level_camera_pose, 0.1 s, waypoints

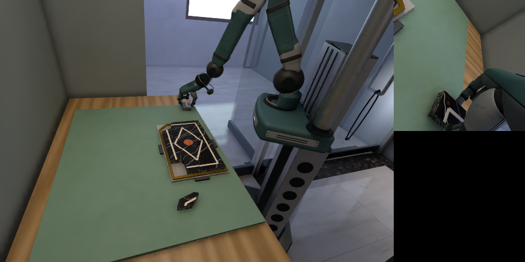R -2 481 944, 1 97 23, -100 0 7, 23, tips 15 20 124, 15 72 125, 6 44 67. Base. Camera 515, 6 56 83, 99 -11 0
R500620486501597523400500507023t500500500i500500500m500500500 B500500500

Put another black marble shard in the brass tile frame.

R499620486502599517401500514009t501511498i501490498m500500498
